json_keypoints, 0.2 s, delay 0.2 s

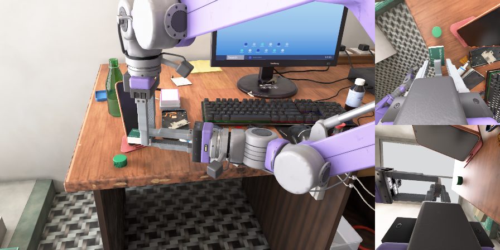R 580 410 85, 30 95 0, 0 0 -100, 14. L 579 411 98, 1 0 -100, 96 -29 0, 44. Camera 7 416 437, 86 -14 -49, -15 -99 1
{"right": {"points": [543.8, 295.8, 85.1, 579.5, 410.3, 102.6, 579.5, 410.4, 68.1]}, "left": {"points": [578.2, 410.7, 217.5, 609.4, 401.7, 97.7, 548.4, 420.3, 97.4]}}

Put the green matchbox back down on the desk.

{"right": {"points": [543.7, 296.0, 84.8, 579.5, 410.5, 101.0, 579.5, 410.6, 69.3]}, "left": {"points": [578.0, 411.6, 217.5, 606.5, 403.5, 97.7, 550.9, 420.4, 97.4]}}
